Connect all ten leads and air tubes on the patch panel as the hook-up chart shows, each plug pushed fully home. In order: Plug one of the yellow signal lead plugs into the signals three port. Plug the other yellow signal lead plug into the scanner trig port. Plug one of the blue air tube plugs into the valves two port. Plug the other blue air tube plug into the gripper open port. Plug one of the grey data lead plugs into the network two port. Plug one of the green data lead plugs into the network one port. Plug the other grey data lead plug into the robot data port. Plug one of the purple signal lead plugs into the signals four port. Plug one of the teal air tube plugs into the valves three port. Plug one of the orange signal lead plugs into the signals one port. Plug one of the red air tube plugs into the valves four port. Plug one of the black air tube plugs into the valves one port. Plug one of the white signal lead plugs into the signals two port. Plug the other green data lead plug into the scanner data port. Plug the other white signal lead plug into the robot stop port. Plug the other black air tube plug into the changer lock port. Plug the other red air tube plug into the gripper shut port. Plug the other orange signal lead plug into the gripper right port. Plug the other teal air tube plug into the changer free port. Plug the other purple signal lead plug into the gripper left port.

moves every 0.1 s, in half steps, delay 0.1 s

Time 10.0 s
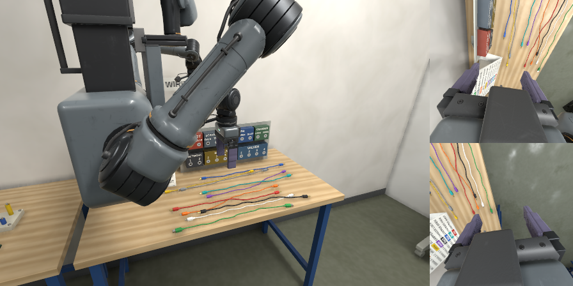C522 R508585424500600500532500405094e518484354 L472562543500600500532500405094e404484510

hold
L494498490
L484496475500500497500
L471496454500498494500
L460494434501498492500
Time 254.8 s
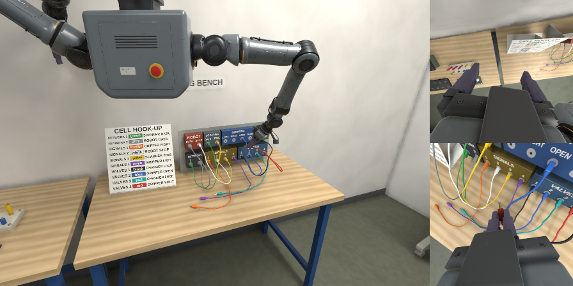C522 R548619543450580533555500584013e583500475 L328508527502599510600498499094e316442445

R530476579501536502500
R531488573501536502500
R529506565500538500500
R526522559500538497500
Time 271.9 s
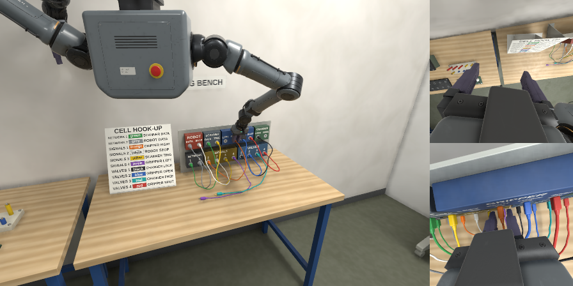C522 R531625575483586549595500532024e575529483 L328508527502599510600498499094e316442445

R505460462500492500500
R498456433500478500500
R489468410500468500500
R480492399501466502500
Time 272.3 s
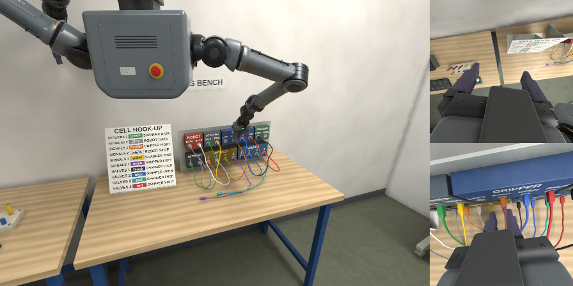C522 R531617566480585548592500540024e580517479 L328508527502599510600498499094e316442445

R474516396501466502500
R474530396500468500500
R474538401500468500503
R472544403501468502500
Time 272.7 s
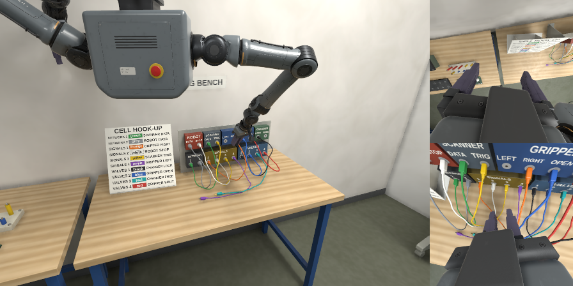C522 R527619543468585541579500562024e583505475 L328508527502599510600498499094e316442445

R471550404500470503500
R469554408498470501500
R469558411500468500504
R472562414500470500500
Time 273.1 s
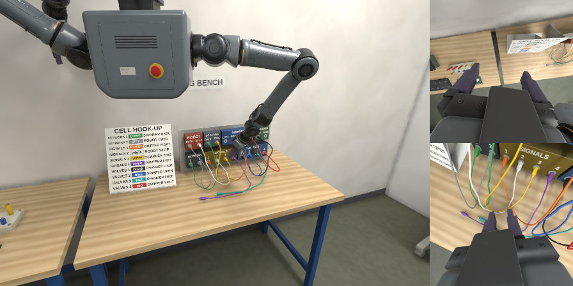C522 R520630522458585532562500579027e582508473 L328508527502599510600498499094e316442445

R468566419500470500500
R463572426500468500500
R459574448500466500500
R455574475500464500500
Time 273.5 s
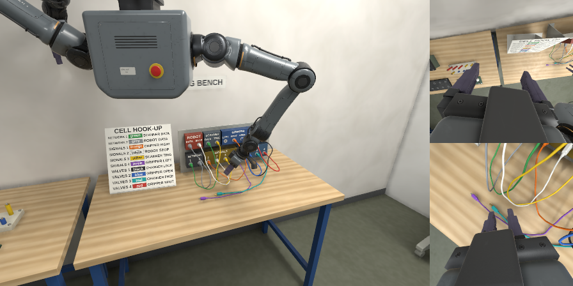C522 R513645504452585522541500591028e579521469 L328508527502599510600498499094e316442445

R462564498500470500500
R477552504500478500500
R491536502499486498500
R496518501
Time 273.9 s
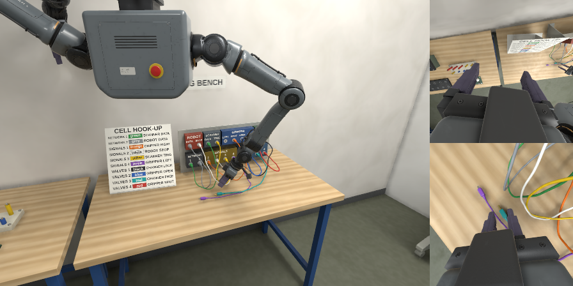C522 R505660501448585511519499598028e573536469 L328508527502599510600498499094e316442445

R498506501
R501502502500500500500
R501500502
hold
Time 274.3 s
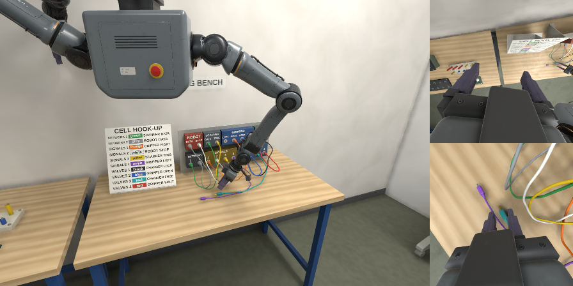C522 R505662501448585509516500599028e571539470 L328508527502599510600498499094e316442445

hold
R500526500
R498552501
R494552500
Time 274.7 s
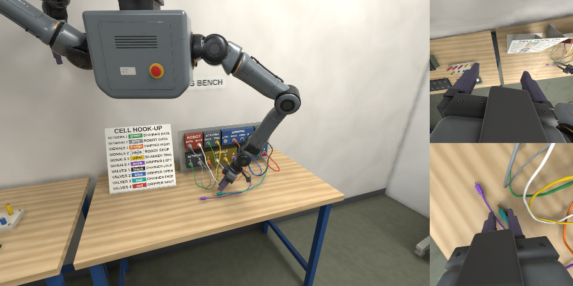C522 R505666501448585509516500599028e570540470 L329508527502599510600498499094e316442445

R498540501
R502522499
R500506500
R499502498500500500472
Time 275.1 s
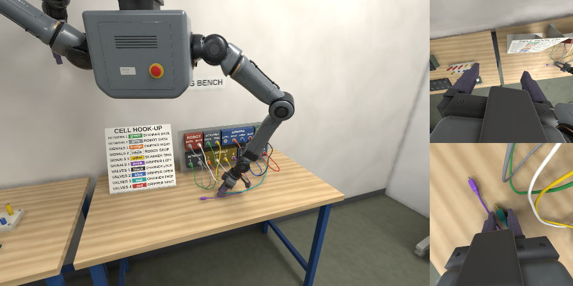C522 R505673502448585509516500599028e566547470 L329508527502599510600498499094e316442445

hold
hold
hold
hold
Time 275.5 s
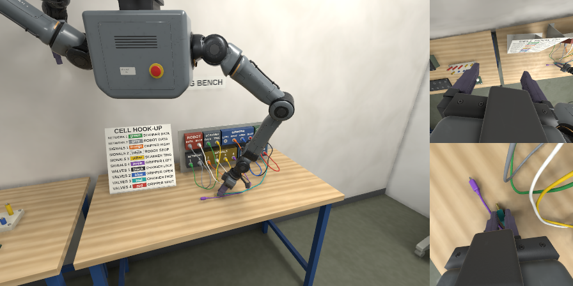C522 R504673501447585508516500599014e566547470 L329508527502599510600498499094e316442445

R501502504
hold
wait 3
R507482502500506500500e514482501
R517460499500512500500
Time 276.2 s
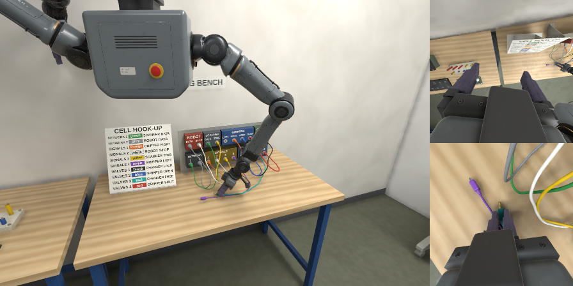C522 R504673501447585508516500599013e566547470 L328508527502599510600498499094e316442445

R539442493500516500500
R559432489500520500500
R574430498500520500500
R579434509500520500500
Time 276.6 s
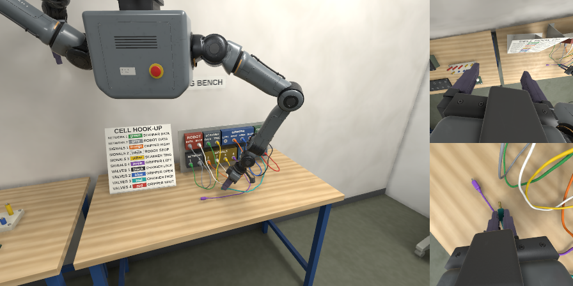C522 R512661500449585514528501596013e574534468 L328508527502599510600498499094e316442445

R576436527501520502500
R572436541501520502500
R567438554500520500500
R562442560500520500500
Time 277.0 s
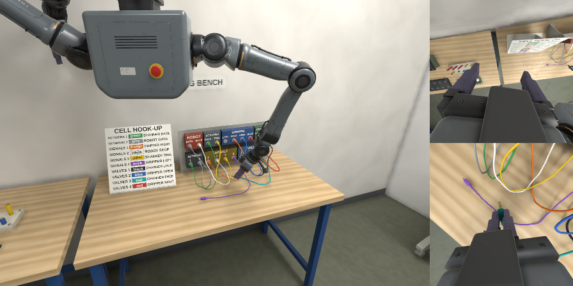C522 R529646505452585522542500591013e581516469 L328508527502599510600498499094e316442445

R561444566500518500500
R560446570500518500500
R561450572501520502500
R562454573501520502500
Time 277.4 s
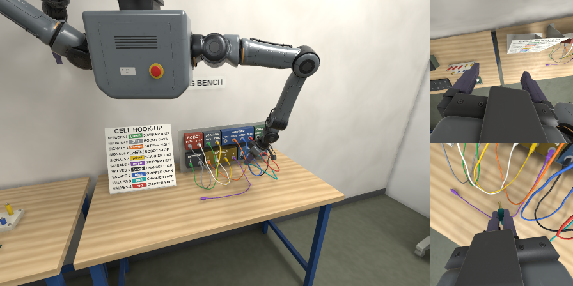C522 R543634520456585529555501583013e583503473 L329508527502599510600498499094e316442445

R562456573500520500500
R563458578500520500500
R562460579500518500500
R560462580502518499500
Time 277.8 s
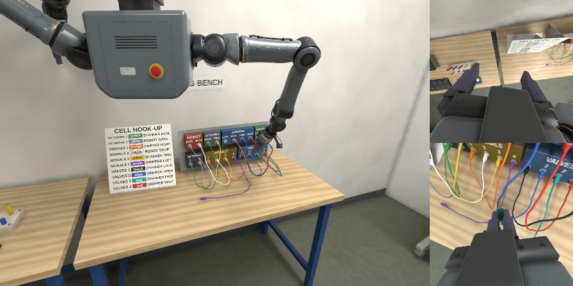C522 R557624537460584536568501574013e583497475 L328508527502599510600498499094e316442445

R557466583502520499500
R554468585500520500500
R554474588500520500500
R555482590500520500500
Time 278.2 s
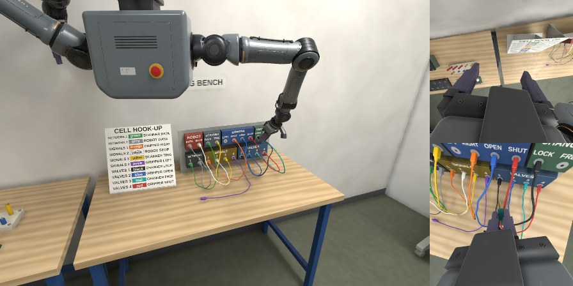C522 R569616555466584542578500563013e583499476 L328508527502599510600498499094e316442445

R558498587499522498500
R558516584500526497500
R550536578502528499500
R541550570500526500500
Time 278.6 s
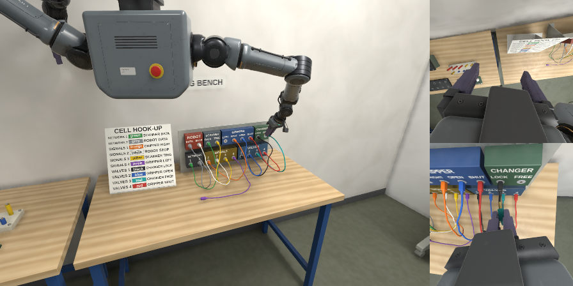C522 R582615575474584547587500549013e580516481 L329508527502599510600498499094e316442445

R521544556499522498500
R505530543500516497500
R501516523500508497500
R501506510
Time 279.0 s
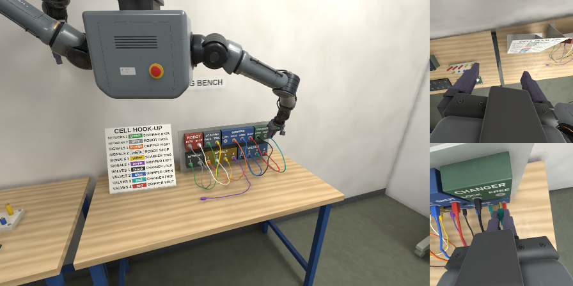C522 R587623588482584551594501534013e574530491 L328508527502599510600498499094e316442445

hold
R498502501500500500500
hold
R500500500
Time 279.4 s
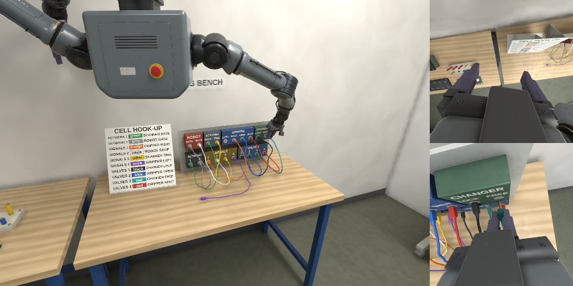C522 R587624589483584551595500532013e573531493 L328508527502599510600498499094e316442445

hold
hold
hold
hold
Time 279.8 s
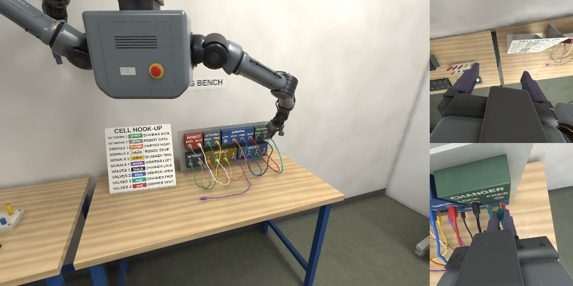C522 R587624589483584551595500532013e573531493 L328508527502599510600498499094e316442445

R500498506
R499498511499502498500
R496500514
R496500514
R498500513
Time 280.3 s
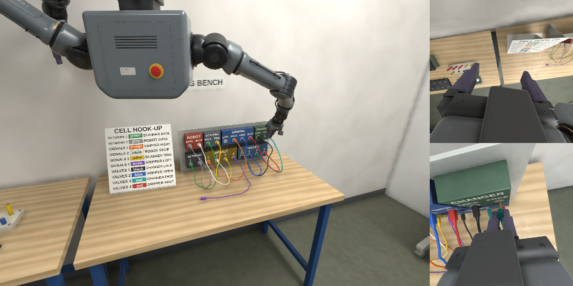C522 R587624591483585550595500532013e572531494 L328508527502599510600498499094e316442445

R496500511
R498498510
hold
hold
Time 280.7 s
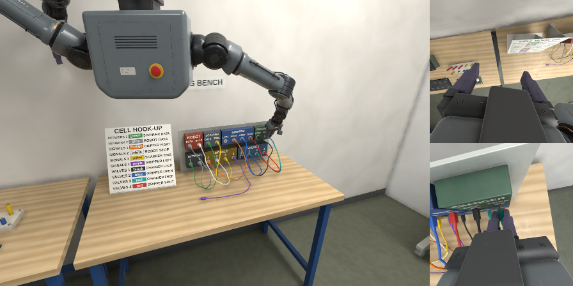C522 R586624592483585550595500532013e571532496 L329508527502599510600498499094e316442445

R497498515
R494498524
R492498528
R492498531
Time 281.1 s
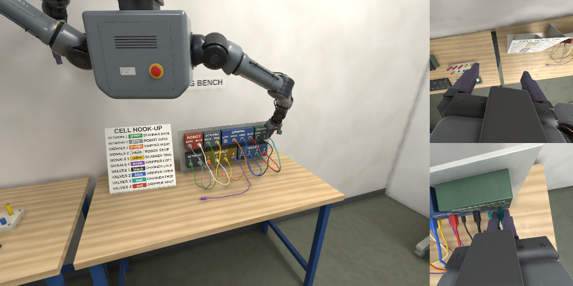C522 R586624594483585549595500532013e571532498 L329508527502599510600498499094e316442445

R491498529500500500500
R494498526499500498500
hold
R496498520
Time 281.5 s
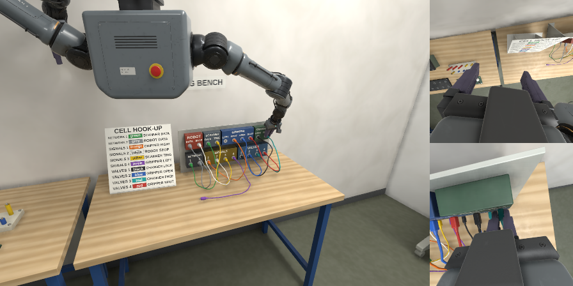C522 R585624595483587546595501532013e569532501 L329508527502599510600498499094e316442445

R499498508506502500500
R503498497510502502500
R502498496
hold
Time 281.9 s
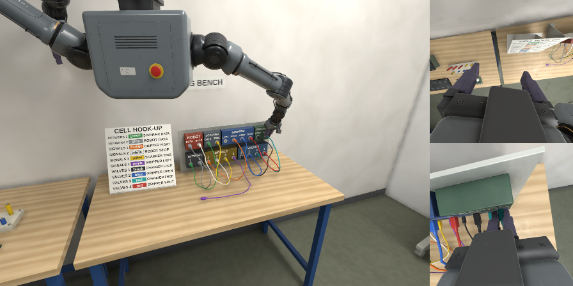C522 R585624595483586549595500532013e570532499 L328508527502599510600498500094e316443445

hold
hold
R498498510
R494498521
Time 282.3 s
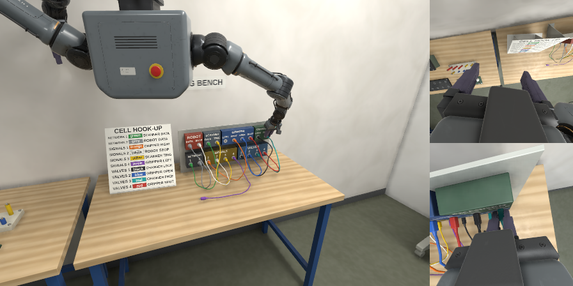C522 R585624595483585550595500532013e570532498 L328508527502599510600498500094e316442445

R493498522499500498500
R494498518497500497500
R498500510502500499500
R501500502508500501510
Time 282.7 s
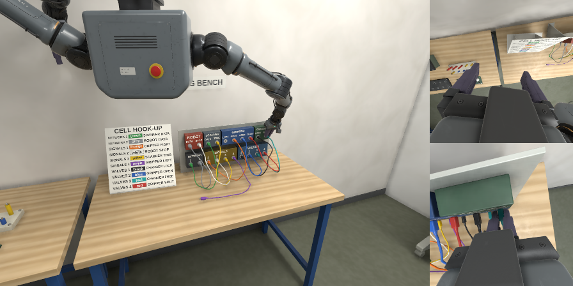C522 R585624595484587547595500532013e569532501 L329508527502599510600498499094e316442445

R500500500
hold
R500500503501500502500
hold
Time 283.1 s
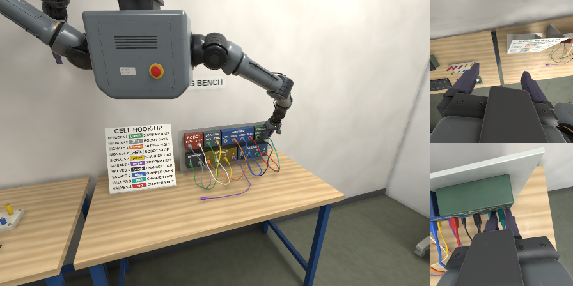C522 R585624596483585550595500532023e570533499 L328508527502599510600498500094e316442445

hold
R500496497
R502480487
R504466473500498500500
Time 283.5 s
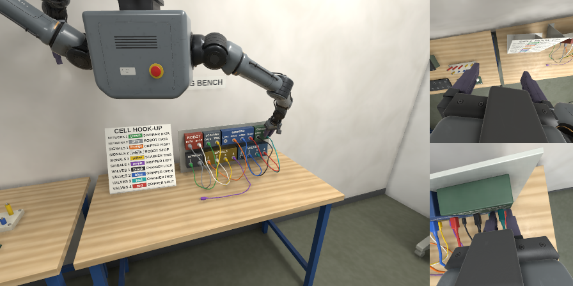C522 R585623595483585550595500532023e570532498 L328508527502599510600498500094e316442445

R490460451500488500500e536452446
R466462432500478500500
R447474422500476500500
R434488419500476500500
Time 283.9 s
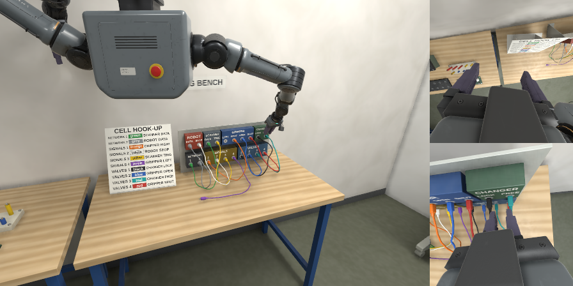C522 R581615583478585548591500542023e578523487 L329508527502599510600498499094e316443445

R429500416501476502500
R430508418500478503500
R431516419498478501500
R431520419500478500503
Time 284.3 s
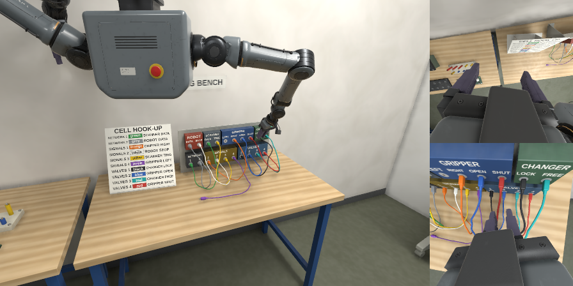C522 R565616564470585543582500557023e582508477 L328508527502599510600498499094e316443445

R433522418501480502500
R433524421501480502500
R431528422500478500500
R430530423500478500500
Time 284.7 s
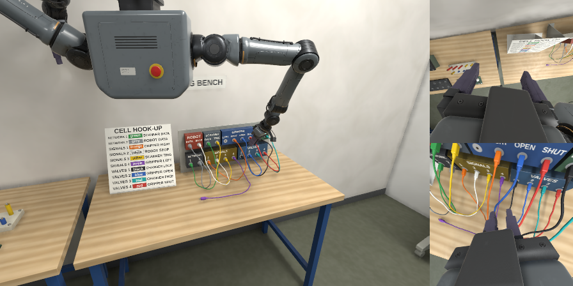C522 R550621546463585538572500570025e583500476 L329508527502599510600498499094e316443445

R429530426500478500500
R429530426500478500500
R428532427500480500500
R428534427498480501500
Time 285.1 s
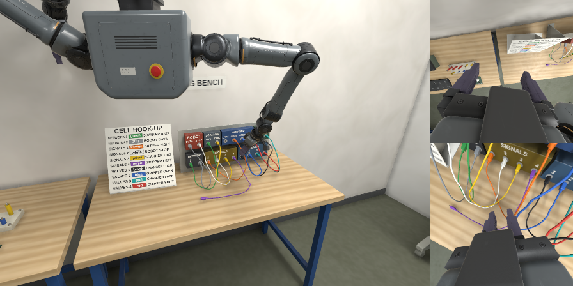C522 R535628529458585531559500581026e583502475 L328508527502599510600498499094e316442445

R429534426498480501500
R429536426500480500503
R429538426500478500500
R429540429500478500500
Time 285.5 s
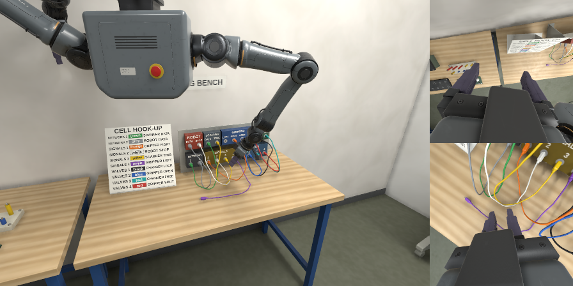C522 R519636513453585524546500589026e582510471 L329508527502599510600498499094e316442445

R429542435500478500500
R424544438500478500500
R420546450500478500500
R417550458500478500500
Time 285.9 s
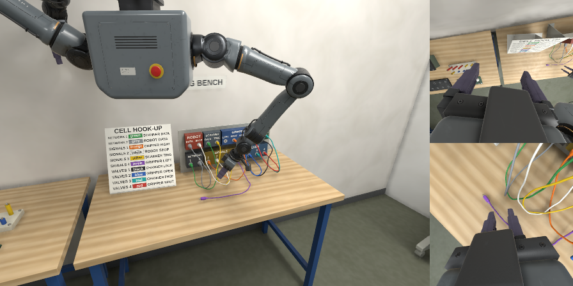C522 R502646498449585516530500595029e578524467 L328508527502599510600498499094e316442445

R419552469500476500500
R424554475500476500500
R448550489500482500500
R474540494499488498500e473540515
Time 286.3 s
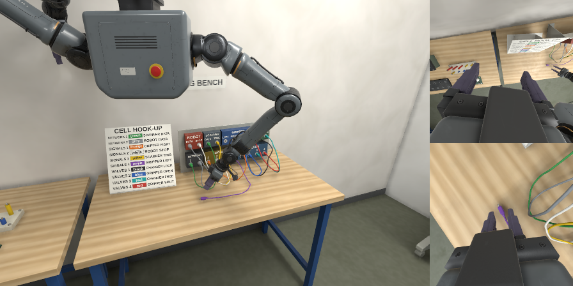C522 R485658492447584507513500599029e569541464 L328508527502599510600498499094e316442445

R492524499499492498500e486520514
R497510500
hold
hold
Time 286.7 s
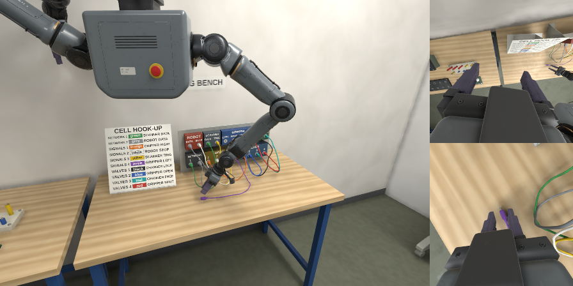C522 R483662491447585504508500600029e565547466 L328508527502599510600498499094e316442445

hold
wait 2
R500526503500508500500
R498552504500514500500
R496552501501512502500
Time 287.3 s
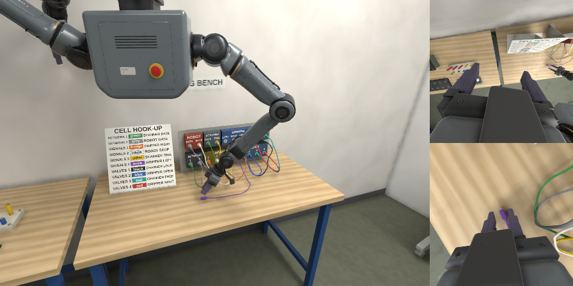C522 R483664492448585505510500599029e564548465 L329508527502599510600498499094e316442445

R501540502
R503524500
R500512500
hold
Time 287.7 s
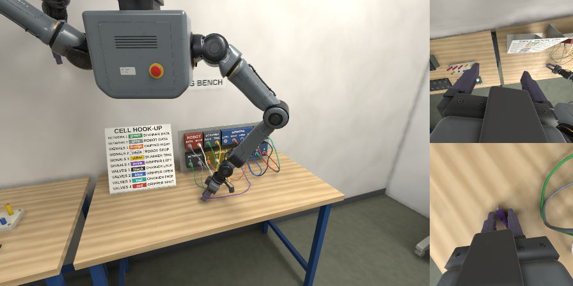C522 R483673492447584509516500599029e559554464 L328508527502599510600498499094e316442445

hold
R500502500499500498471
hold
hold
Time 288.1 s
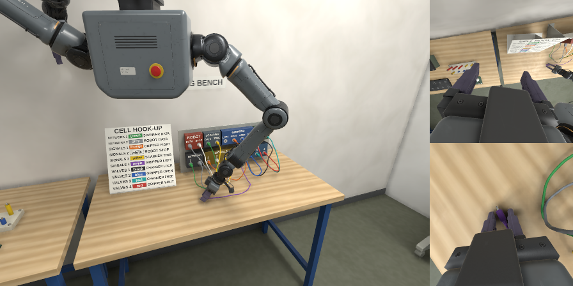C522 R483674492447585508515500599029e559554464 L328508527502599510600498499094e316442445

hold
hold
hold
hold
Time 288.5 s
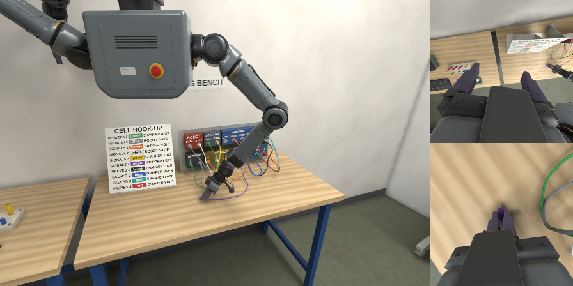C522 R483674492448585508515500599013e559554465 L329508527502599510600498499094e316442445

hold
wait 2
R502480496500506500500
R509454495500512500500
R527430498500518500500
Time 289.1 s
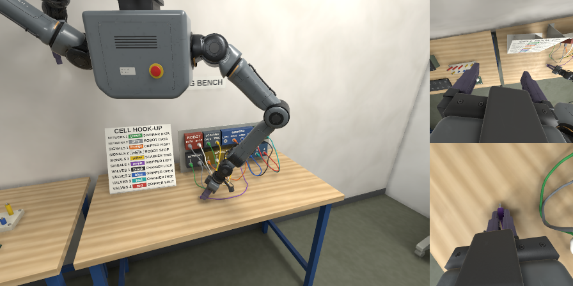C522 R483671491448585510519500598013e560553464 L328508527502599510600498499094e316442445

R541414505500524500500
R549408514500526500500
R550408528501526502500
R546412545501526502500
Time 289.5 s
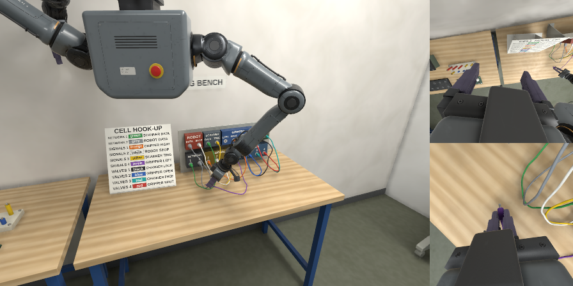C522 R492652493451585519536500593013e571538461 L328508527502599510600498499094e316442445

R542416556501528502500
R539422567500528500500
R538428575500526500500
R536434582501526502500
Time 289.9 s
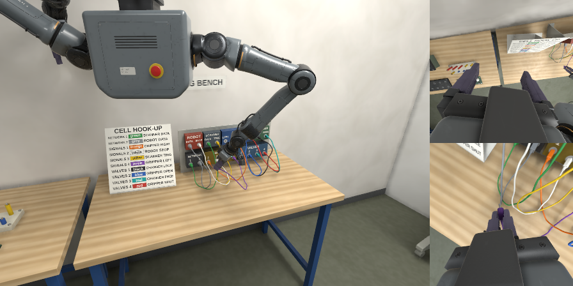C522 R502634506456585528554500584013e579520466 L328508527502599510600498499094e316442445

R537438584500528500500
R537444590500528500500
R533450595500528500500
R529458599500526500500
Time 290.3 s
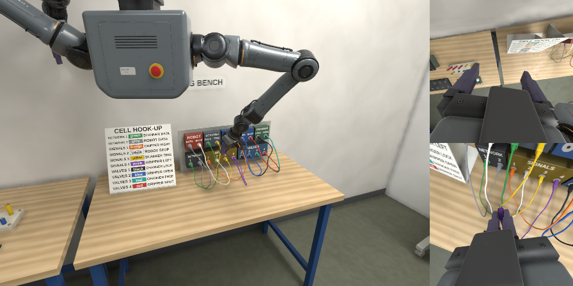C522 R510620526463585537571500571013e582508472 L329508527502599510600498499094e316442445

R524466600502526499500
R527484603502528499500
R530504600500532500500
R526532593500532500500
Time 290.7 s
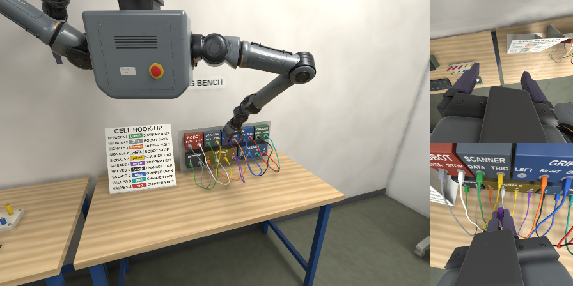C522 R516615548472585545584500554013e582511474 L329508527502599510600498499094e316442445

R520552580500532500500
R506546560500526500500
R498530544502516499500
R495516525502508499500
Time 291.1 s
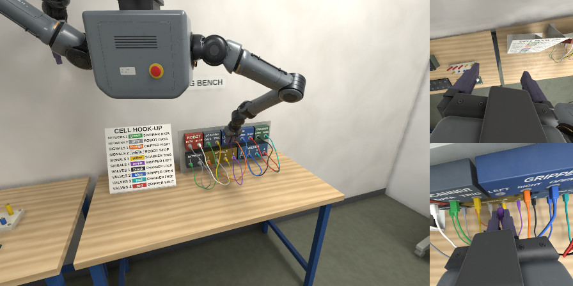C522 R519624565481585550594500535013e576530476 L328508527502599510600498499094e316442445

R498506510
hold
hold
hold
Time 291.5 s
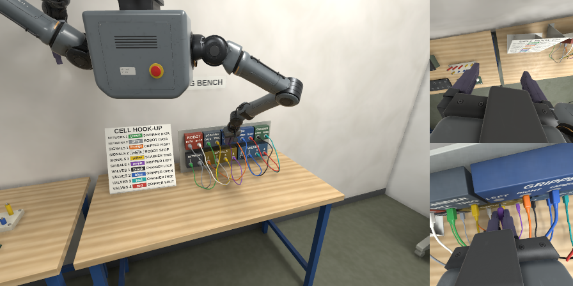C522 R518625567483584551595500533013e574534477 L328508527502599510600498499094e316442445

R498502504497500500500
R498502510497502500500
R498500513497502500500
R496500514
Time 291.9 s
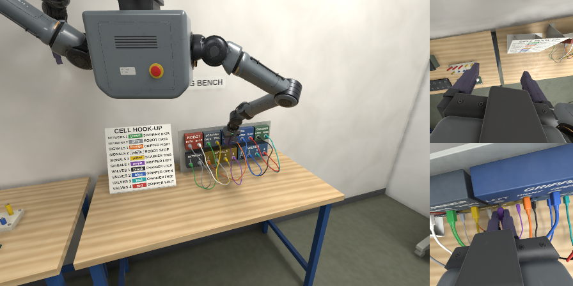C522 R518626568483585549595500532013e573535478 L328508527502599510600498499094e316442445

R496498517
R496500520
R494500524
R494500526
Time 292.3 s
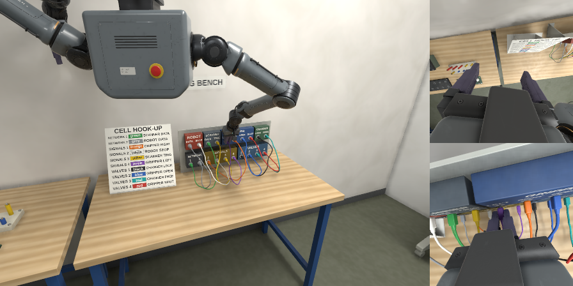C522 R517625570483586548595500532013e572537480 L329508527502599510600498499094e316442445

R494498524499500498500
R497498518496500498500
hold
R497498515
